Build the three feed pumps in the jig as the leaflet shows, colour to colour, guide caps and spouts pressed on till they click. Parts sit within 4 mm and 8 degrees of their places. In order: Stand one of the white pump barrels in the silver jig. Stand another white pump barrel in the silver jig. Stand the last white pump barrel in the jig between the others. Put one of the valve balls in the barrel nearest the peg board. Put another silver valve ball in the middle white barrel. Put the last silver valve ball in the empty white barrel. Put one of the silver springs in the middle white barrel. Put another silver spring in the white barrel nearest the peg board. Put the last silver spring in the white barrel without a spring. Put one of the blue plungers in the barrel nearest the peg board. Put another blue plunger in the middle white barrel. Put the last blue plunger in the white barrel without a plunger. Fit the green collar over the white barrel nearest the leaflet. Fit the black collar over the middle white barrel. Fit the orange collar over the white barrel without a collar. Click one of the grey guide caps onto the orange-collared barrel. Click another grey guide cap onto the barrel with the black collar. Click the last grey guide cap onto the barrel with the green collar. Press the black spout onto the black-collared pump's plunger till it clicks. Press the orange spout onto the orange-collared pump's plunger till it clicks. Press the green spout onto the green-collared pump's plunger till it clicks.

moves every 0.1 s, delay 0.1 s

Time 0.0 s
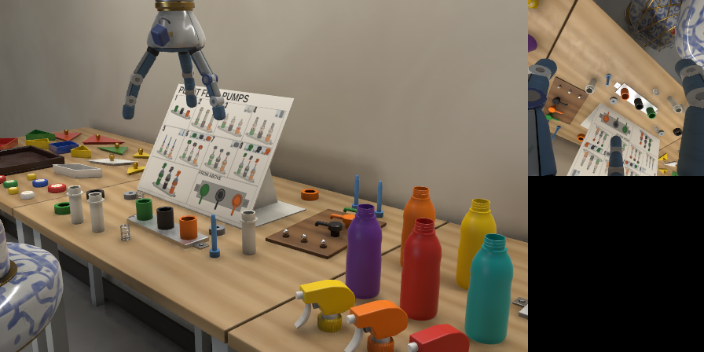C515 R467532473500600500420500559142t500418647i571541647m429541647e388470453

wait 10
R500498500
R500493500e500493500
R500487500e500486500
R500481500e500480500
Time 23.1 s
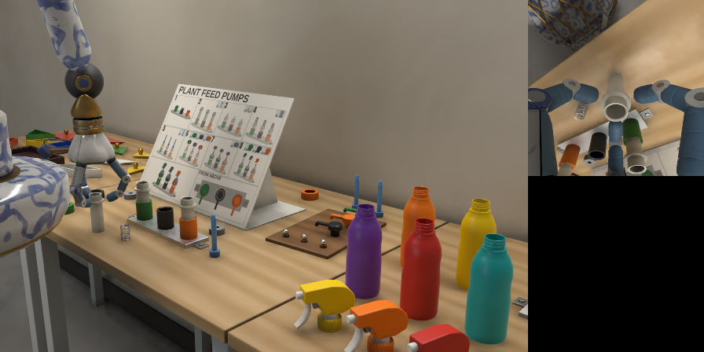C515 R413591530500600500530500595045t500470633i526515632m474515632e391451518

hold
R500500500
hold
Rt500504500i498499501m502499501
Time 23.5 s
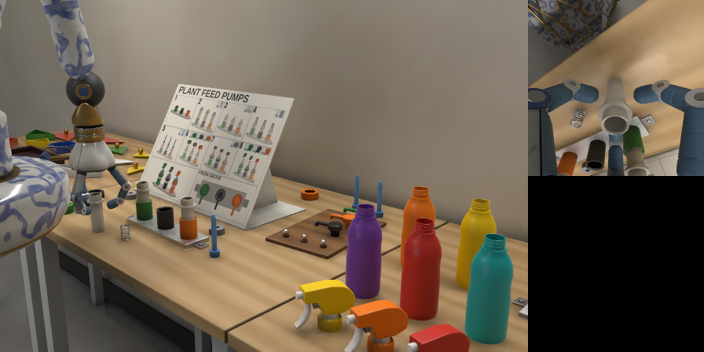C515 R413594530500600500530500595045t500470633i526515632m474515632e394453519

Rt500510500i493496501m507497501
Rt500502499i495497500m505497500
Rt500506496i491495495m509495495
Rt500500499i498499500m502499500
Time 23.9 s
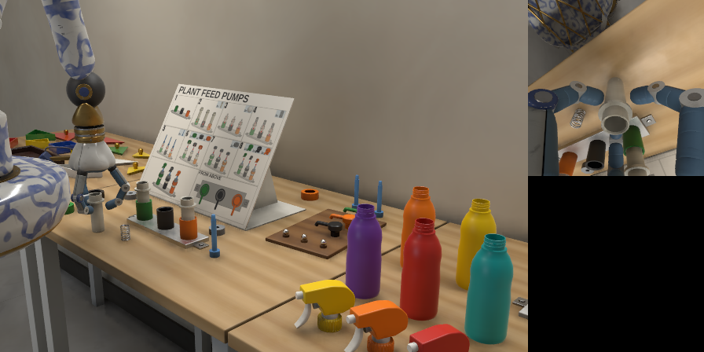C515 R413594530500600500530500595033t500476633i522513633m478513633e395453519

Rt500502501i497498501m503498501
Rt500501502i498499502m502499502
Rt500503501
Rt500503498i495497497m505497497
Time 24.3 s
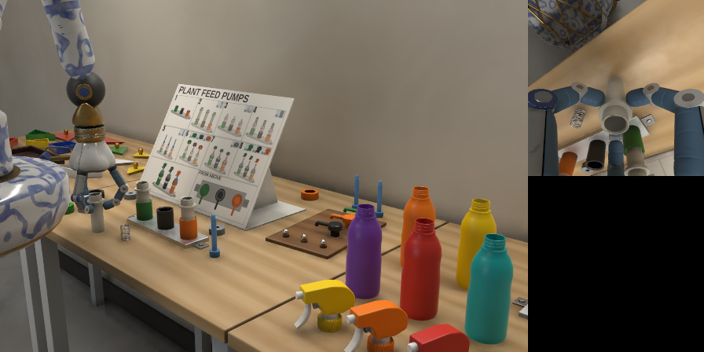C515 R413594530500600500530500595026t500478632i518510633m482510633e395453519

Rt500510494i486492490m514492490
R501498499t500512492i483490487m517490487
R504490499500501500500t500511494i485491490m515492490
R509482500500503500500t500510495i487492491m514493491
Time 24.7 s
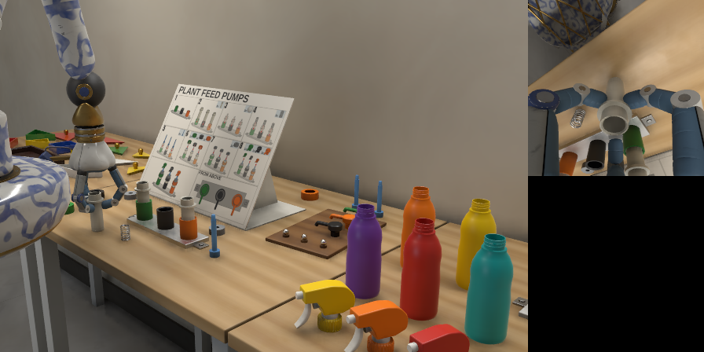C515 R413594530500600500530500595021t500480631i515509631m485508631e395453519

R523478500500508500500t500509495i488492492m513494492
R538478499500514500500t500507496i490493493m511495493
R545478499500518500500t500506496i491494494m509496494e498498498
R544478498499520499500t500505497i493495495m508496495e499500501
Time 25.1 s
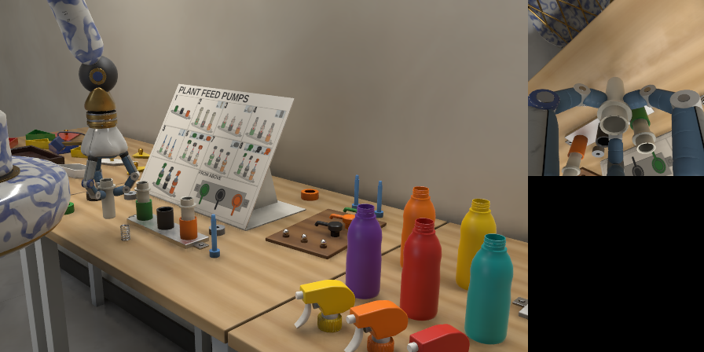C515 R422586530499600500541500591020t500480631i515509631m485508631e391449515

R544481498499519499500t500504498i494495496m507497496e505503503
R546485498500519499500i494496496e511506505
R540496498500514500500
R529504498500509500500i495496497m506497497
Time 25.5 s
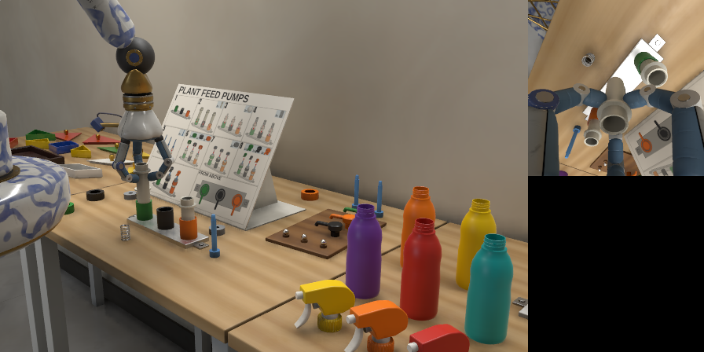C515 R441577529500600500565500576021t500480632i515509632m485508631e393450516

R515505499t500504498
R505502499
R500500499500500499500
Rm505498497
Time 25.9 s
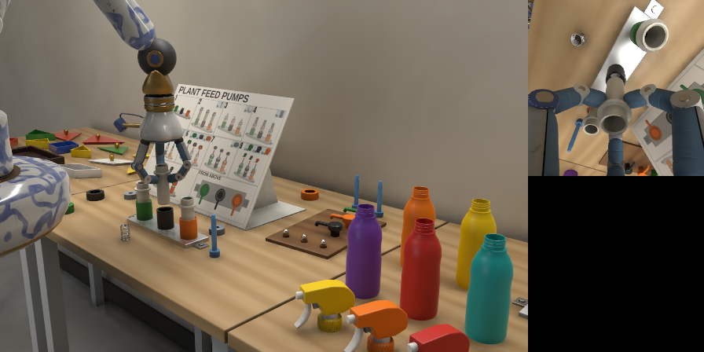C515 R449579528499600500571500571021t500480632i516509632m485508632e398453518

hold
R500501500
R501506501500500501500
R502513501500500502500
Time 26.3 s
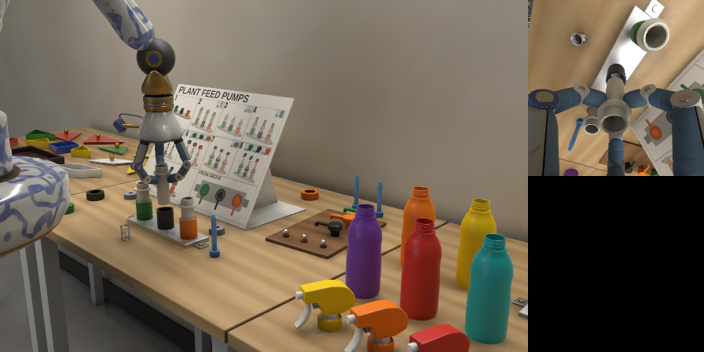C515 R449579528500600500571500570021t500480632i516509632m485509632e398453518

R501517501
R500519500
R499522500
R500523500
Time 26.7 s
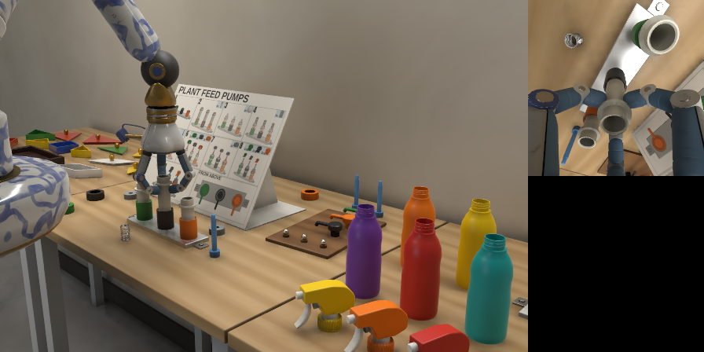C515 R449586528498600500571501570021t500480632i516509632m485509632e403457521

R500515500
hold
hold
hold
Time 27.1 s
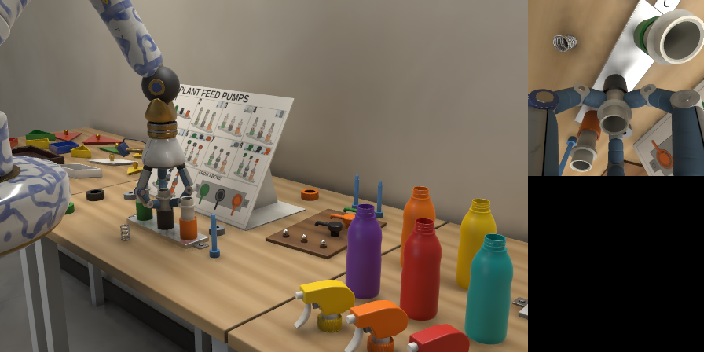C515 R449592528498600500571501571021t500480632i516509632m485509631e406461523

Rt500503498i496497497m504497497
R500499500t500501499i498499499m502499499
Rt500499500i501500500m499500500
R501499500t500499500i501501500m499501500
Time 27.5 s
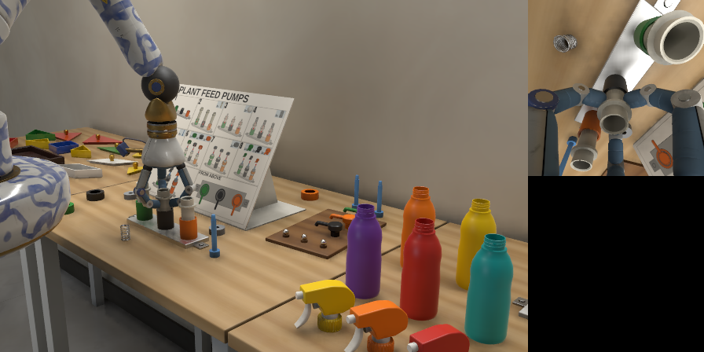C515 R449592528498600500571501571022t500479632i516509632m484508632e406461523

Rt500498500i502501500m498501500
R500498500t500498500i502501500m498502500
R500491500t500495500i505503500m495504500
R500483500t500493500i508505500m492505500e489491496
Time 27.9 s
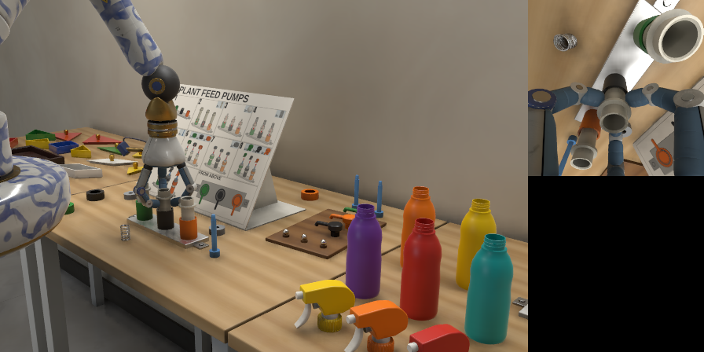C515 R449591528498600500571501571027t500477632i518510632m482510632e406461523

R501475499e485487493
R504471498t500497501m495502501e486486490
R517475493m498501501
R532483488
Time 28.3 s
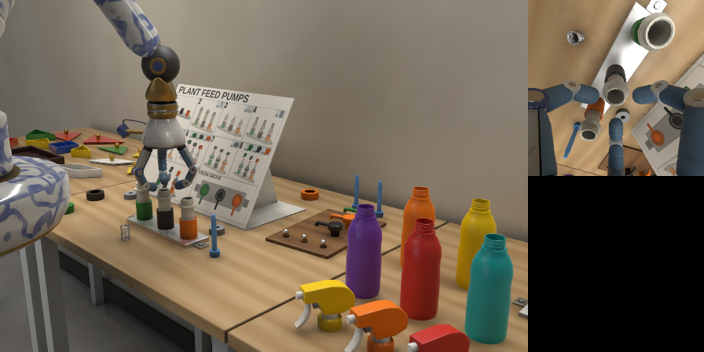C515 R451580527499600500571501570043t500470632i525515632m475514632e401456520

R544492484
R549498481500501500500
R551504479
R551508480e536520500
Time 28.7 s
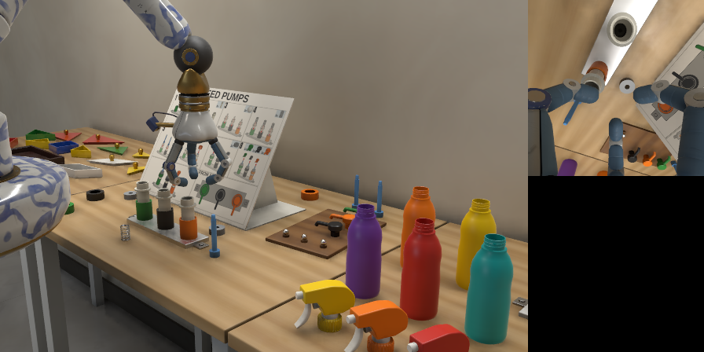C515 R469577520498600500572501570044t500470633i526515632m474515633e410457518

R550511480e536524500
R549514480500501498500
R548516480
R548518480
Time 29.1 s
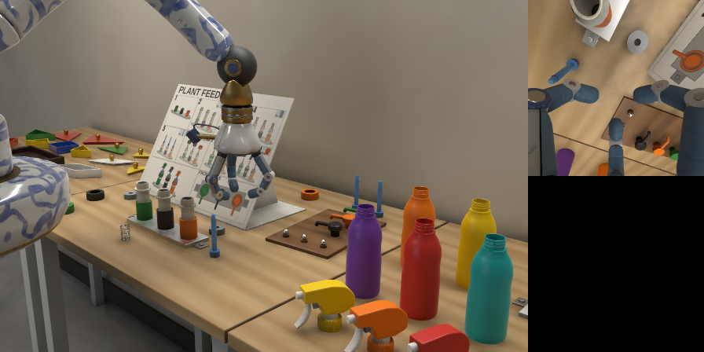C515 R487582512498600500572501569044t500470633i526515632m474515633e426467517

R548519480
R548519480501501499500
R547519481e532535485
R545518482
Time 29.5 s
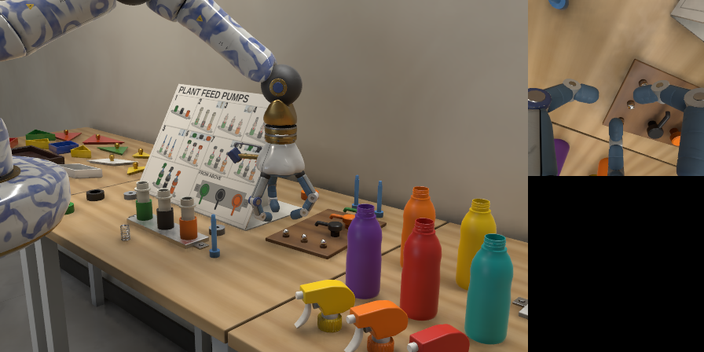C515 R510590502499600500573501569044t500470633i526515632m474515633e443480511

R538515485
R528511489
R514506495
R505502499
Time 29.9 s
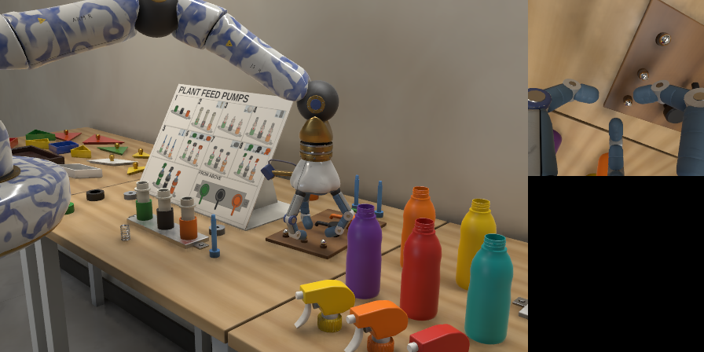C515 R524596496499600500573501569044t500470633i526515632m474515633e454494504

hold
R500500500500500499500
hold
hold
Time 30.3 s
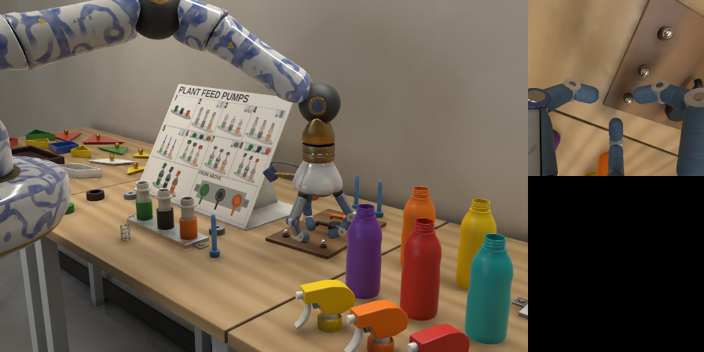C515 R525597496500600500573500569044t500470633i526515632m474515633e454495503

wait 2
B502500500
B508500500
B514500500
B515500500
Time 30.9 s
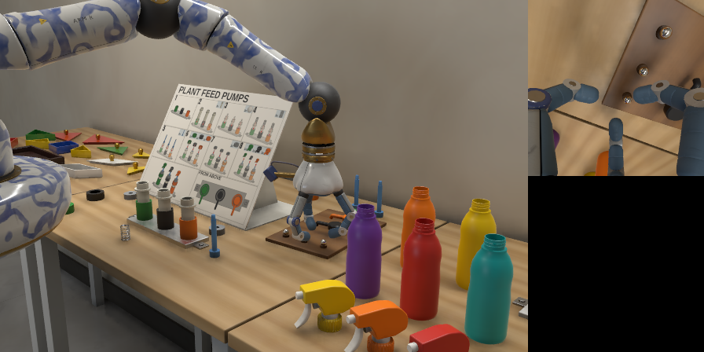C515 R526596497500600500573500569044t500470633i526515632m474515633e455495504

hold
hold
hold
hold
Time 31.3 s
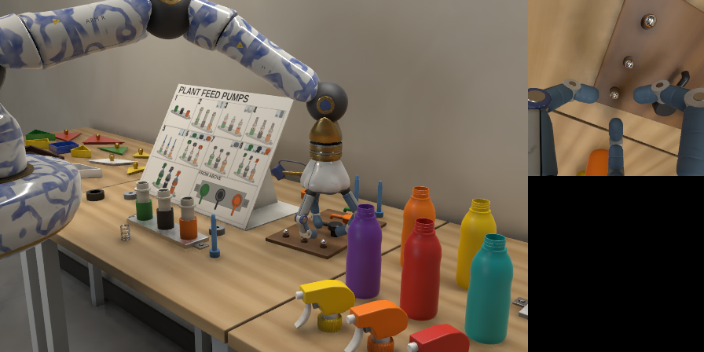C515 R529597500500600500573500569044t500470633i526515632m474515633e458495507

hold
hold
hold
R500502500t500507500i496497501m505497500
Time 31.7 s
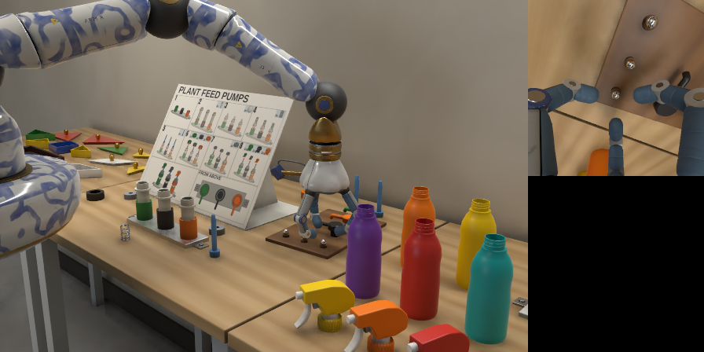C515 R528597500500600500573500569044t500470633i526515632m474515633e458495507

R501504500i491495501m509495500
R501504499i491495500m505498500
R501505499t500503500i495497500m505497500
R500511500t500502500i497498500
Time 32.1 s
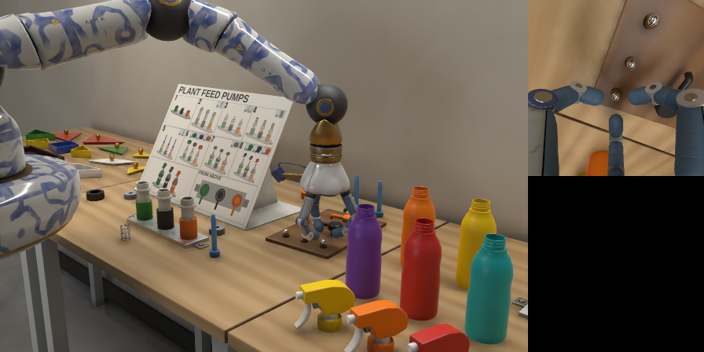C515 R529598499500600500573500569029t500476633i519511633m481511633e458496507

R500516500t500503500i499499500
R500512500t500499499
Rt500503498i495497497m506497497
Rt500502500i500500499m501500500
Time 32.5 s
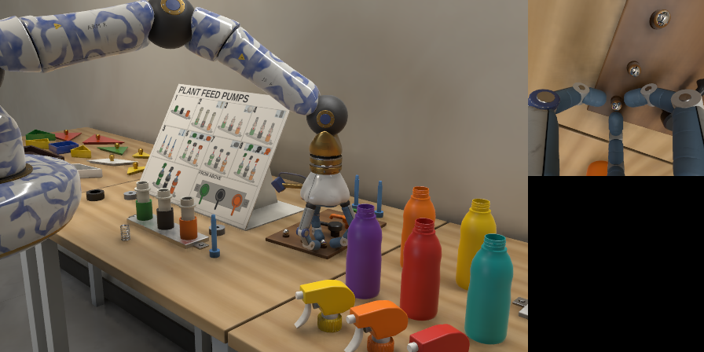C515 R529603499500600500573500569024t500479633i517509633m483510633e459499506

Rt500503499i496498498m504498498
Rt500501501i499500501m501499501
Rt500504501i497498501m503498501
Rt500504501i497498501m503498501
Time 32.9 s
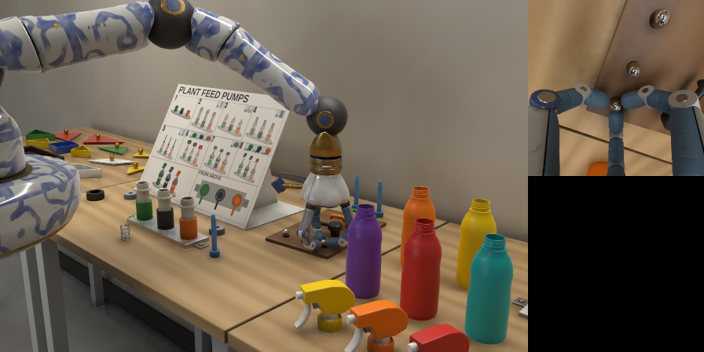C515 R529603499500600500573500569017t500481632i513508632m487508632e459499506

Rt500505500i496498500m504498500
Rt500505500i496498500m504497500
Rt500505500i500501500m501500500
Rt500500499i499499499m501499499
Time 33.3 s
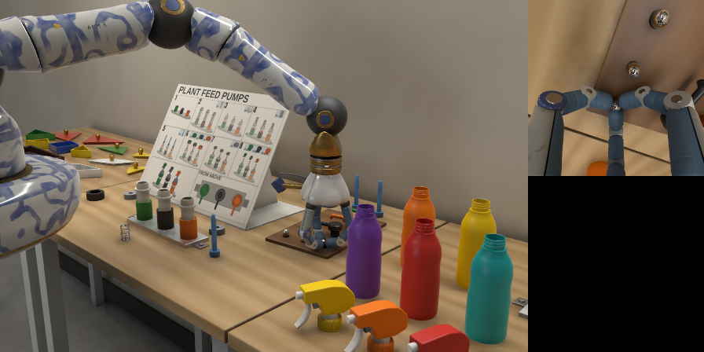C515 R529603499500600500573500569009t500487633i511506633m490506633e459499506

Rt500501498i496497497m504498497
R499499500t500502497i494496496m506496496
R497491500m505497497
R493482501i495498497
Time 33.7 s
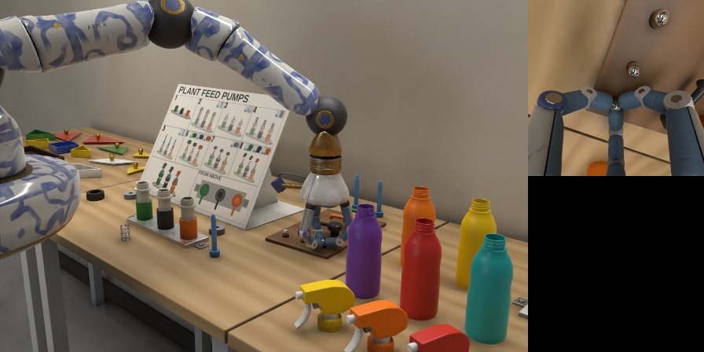C515 R529603499500600500573500569008t500487632i511506632m490505632e459499506

R480477504
R466477507
R457478508
R453479508e468462516
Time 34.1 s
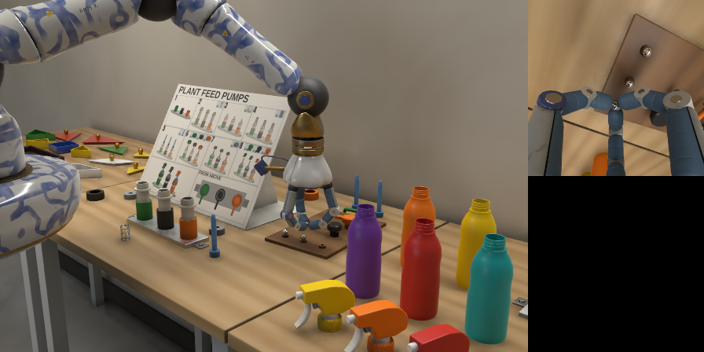C515 R519593502501600500573499569008t500487632i510506632m490505632e453487510

R451481508
R450482509
R450483509
R449484509
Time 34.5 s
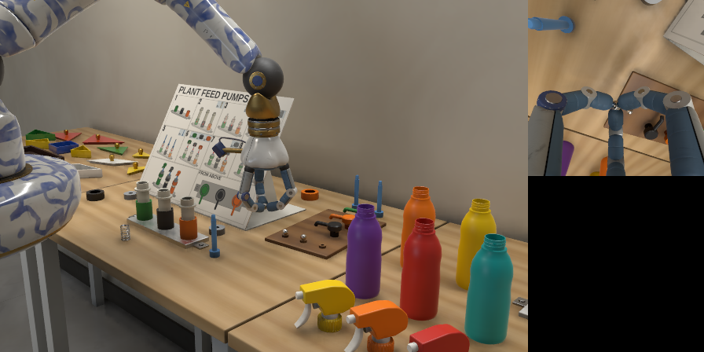C515 R498586505501600501573499569008t500487632i510506632m490505632e440471515

R449485509
R450486509e463475503
R450488510
R452490511499499501500
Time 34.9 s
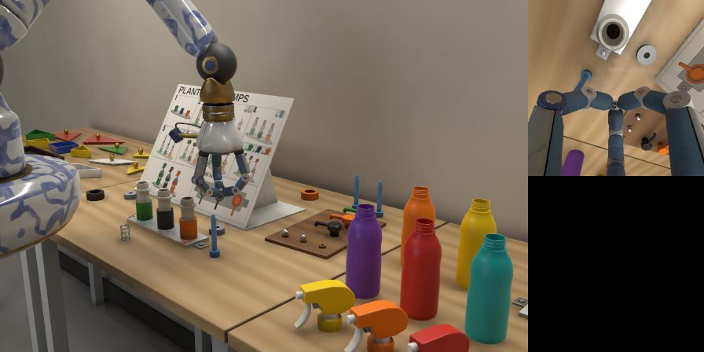C515 R477580510501600501573499569008t500487632i510506632m490505632e424458516

R462496509
R474501506
R486503504
hold
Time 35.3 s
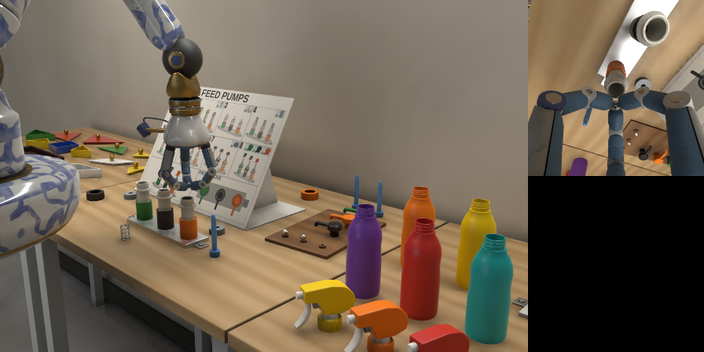C515 R464578513501600500572500569008t500487632i510506632m490505632e413452515

hold
hold
hold
R501507500
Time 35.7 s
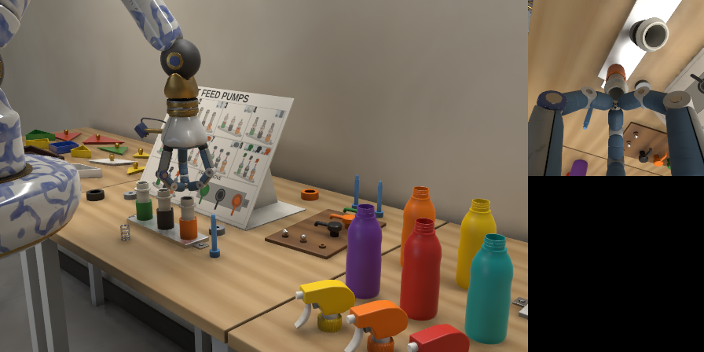C515 R462579513500600500572500569008t500487632i510506632m490505632e413452516

R502513501
R501510501
R500503500
hold
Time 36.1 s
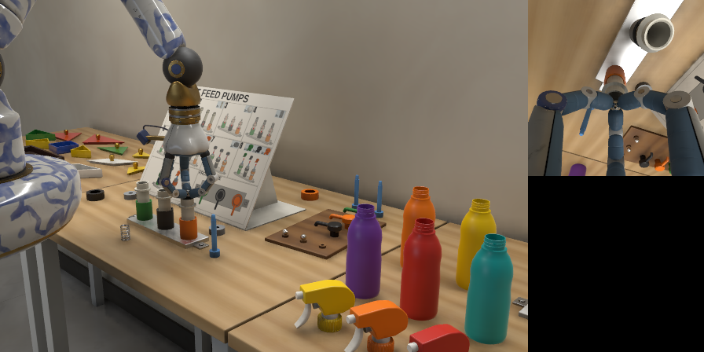C515 R463582514500600500572500569008t500487632i510506632m490505632e415454517

hold
R500499500t500501500i496498498m504499498
Ri499499499m501500499
R500499500t500499500i501500500m499500500
Ri501501500m499501500
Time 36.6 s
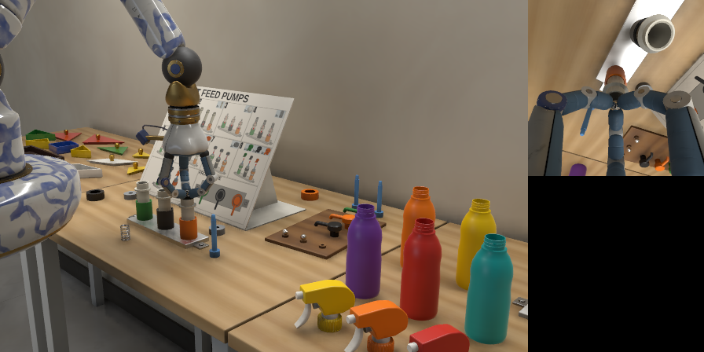C515 R463582513500600500572500569008t500487632i511506632m490506633e415454517

Rt500498500i502501500m498501500
R501498500t500497500i502501500m498501500
R503493499t500495500i504503500m495503500
R507489498t500497500
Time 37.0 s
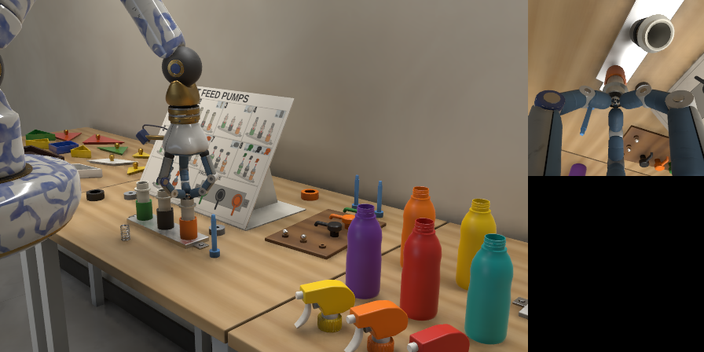C515 R463582514500600500572500569013t500485632i513507633m488507633e415454517

R519493496500501500500i503502500
R533501494
R544509493500501500500e529521506
R549514492e534527506
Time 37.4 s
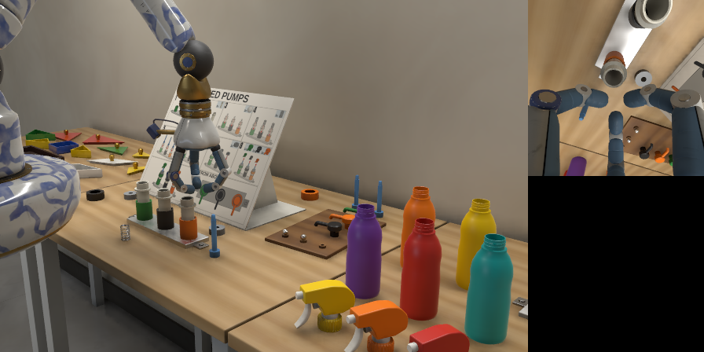C515 R471579512500600500573500569021t500481632i516509633m484509633e419455516

R550517494501502500500e536531504
R550519495
R550518496500502499500
R551517496500502499500
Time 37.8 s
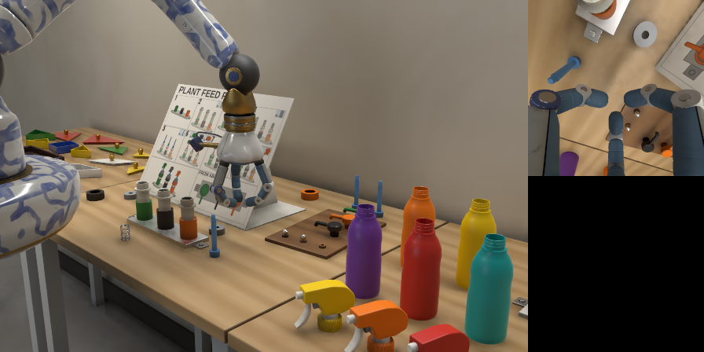C515 R492586509499600500574501567021t500481632i516509633m484509633e434468518

R551515496
R549514496501501499500
R538514497
R527513498501501499500
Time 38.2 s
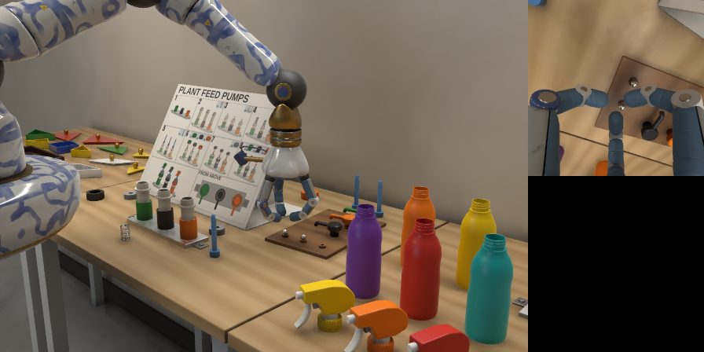C515 R513593507499600499575501566021t500481632i516509633m484509633e448483515

R514508499
hold
hold
hold
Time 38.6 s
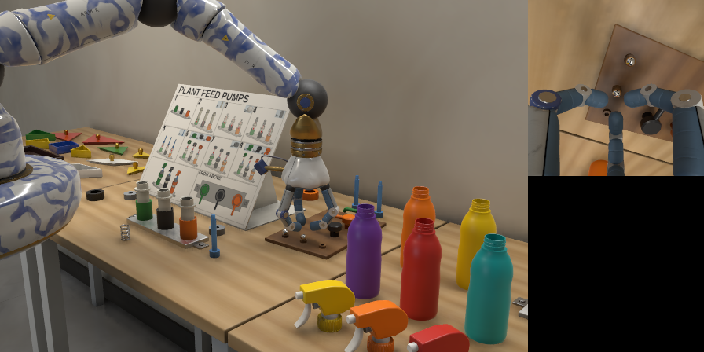C515 R520596506499600500576501565021t500481632i516509633m484509633e453490512

R500508501
R500515502
R500516501
R500512500
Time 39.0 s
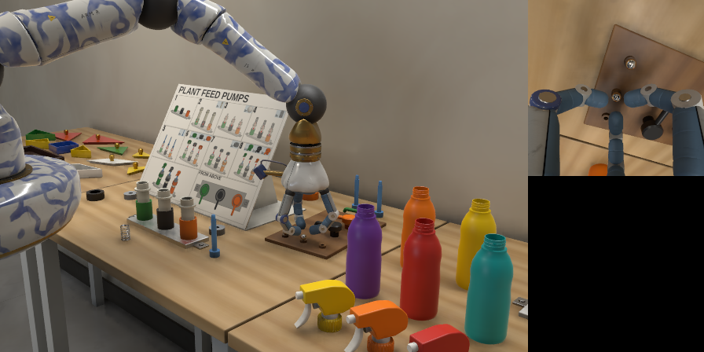C515 R520599506500600500576500565021t500481632i516509633m484509633e453491513

R500507500
hold
R500500500
hold
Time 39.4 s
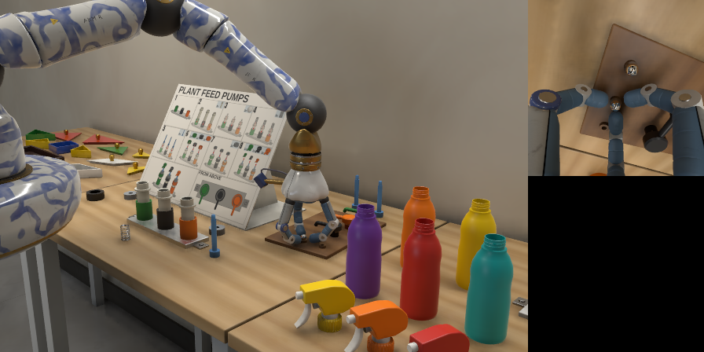C515 R520603507500600500576500565021t500481632i516509633m484509633e454494512

Rt500503500i497499500m503499500
Rt500506500i495498500m505497500
Ri496497500
Rt500504500i496497500m505497500
Rt500504500i496497500m505497500
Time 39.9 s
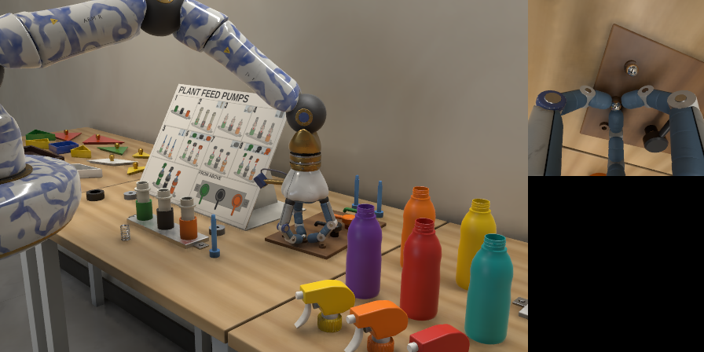C515 R520603507500600500576500565013t500486633i513508633m488507633e454494512

Rt500499500i495498500m505497500
Rt500501499i498499498m502499498
Rt500503497i495498495m505498495
R499499500i496498496e498500503
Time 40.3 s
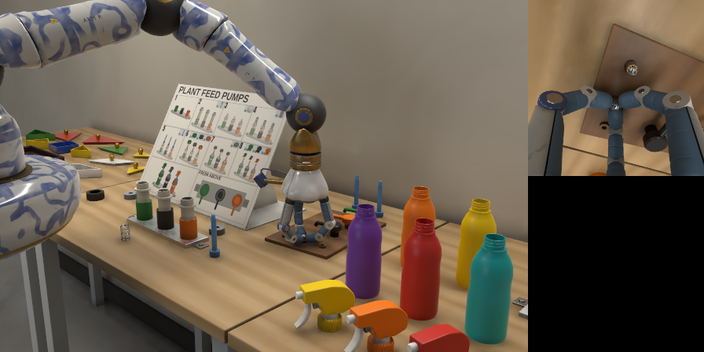C515 R520603507500600500576500565009t500487633i511506634m490505634e454493512

R496490501m504498497e494493505
R491481503
R477475508
R464473512
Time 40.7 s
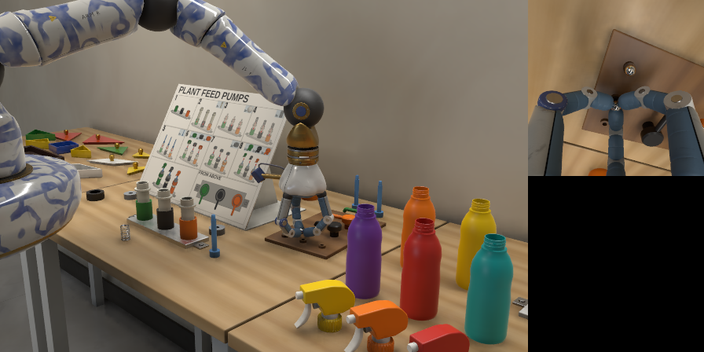C515 R518599507500600500576500565008t500488632i511506632m490506632e452490514

R455474515499501500500
R452476516
R450478516e461468512
R449479517500501501500e459470510
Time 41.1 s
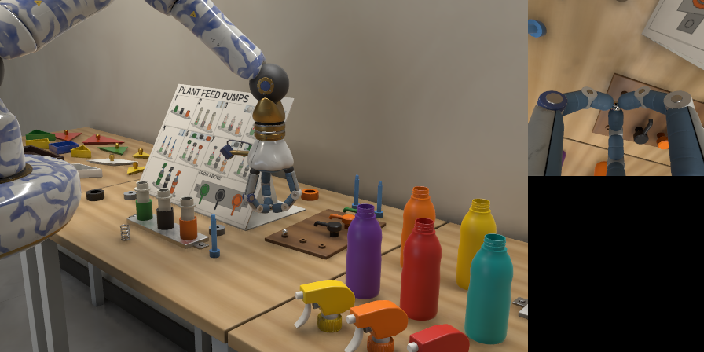C515 R504590512501600500576499564008t500488632i511506632m490506632e438474519

R448481517
R448484516
R446486515499501501500
R446488514
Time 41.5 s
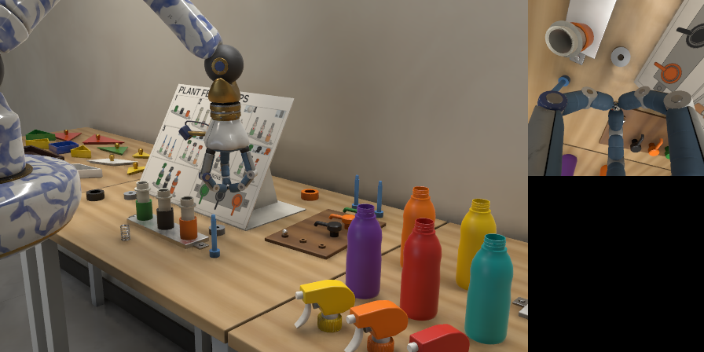C515 R480581520501600501577499564008t500488632i511506632m490506632e421461522

R446492512e460481498
R448496511
R457501509500501501500
R469505506
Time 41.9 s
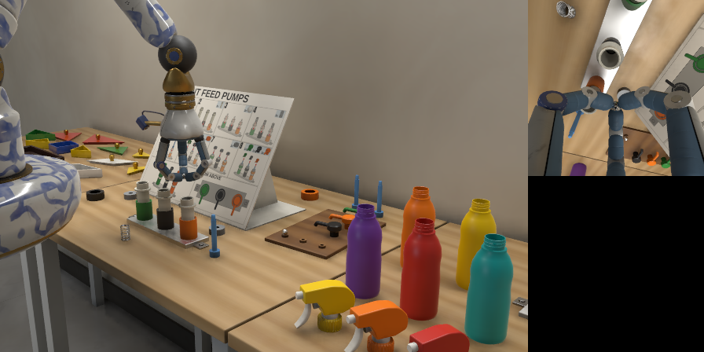C515 R457577526501600500578499563008t500488632i511506632m490506632e404453520

R484504502
hold
R499500500
hold
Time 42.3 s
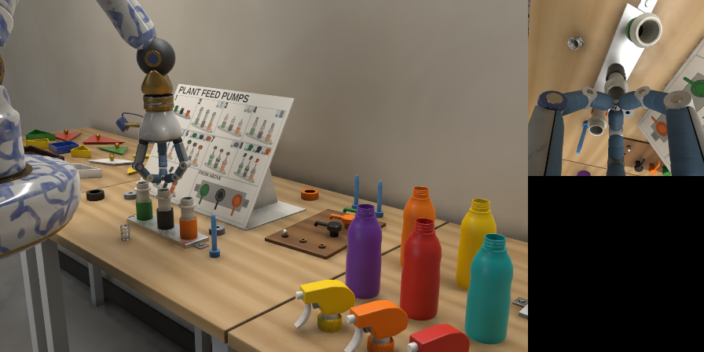C515 R449579528500600500578500562008t500488632i511506632m490506632e400451520

R500501501
R501507501
R501513501
R501510500
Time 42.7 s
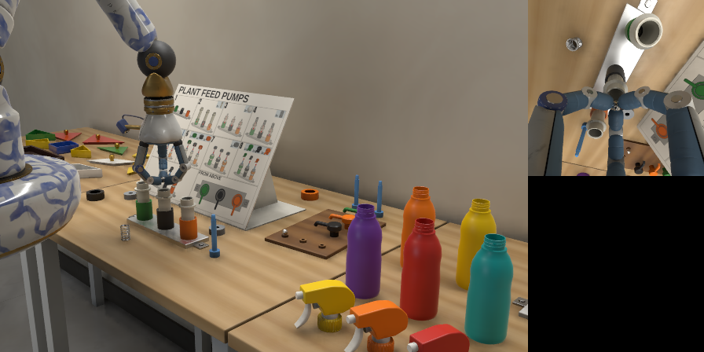C515 R449581528500600500578500562008t500488632i511506632m490506632e401452521

hold
hold
Ri497497497m503497497
hold
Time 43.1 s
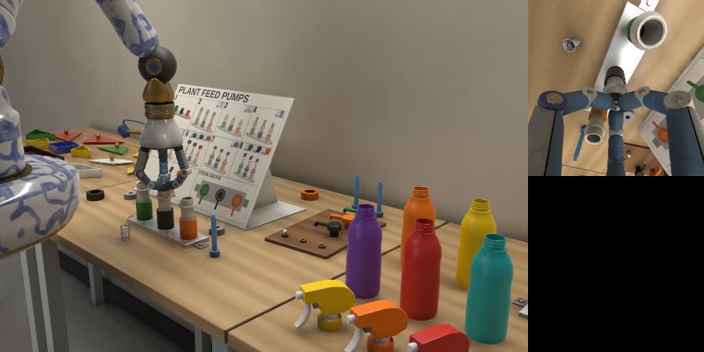C515 R449582528500600500578500562008t500488632i511506632m490506632e403453522

Rt500501500i498499499m502499499
R500499500t500501500i500501500m500501500
Rt500499500i501501500m499501500
R500499500t500498500i501501500m499501500
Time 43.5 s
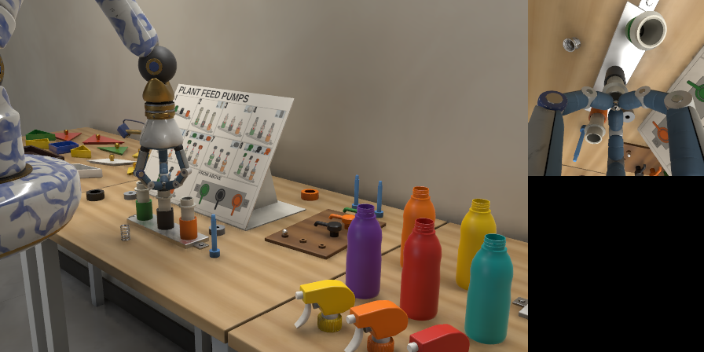C515 R449582528500600500578500562009t500487632i512506633m489506633e403453522

Rt500497500i502501500m498501500
Rt500497500i502501500m498501500
R501496500t500496500i504502500m495503500
R503490499i503502500
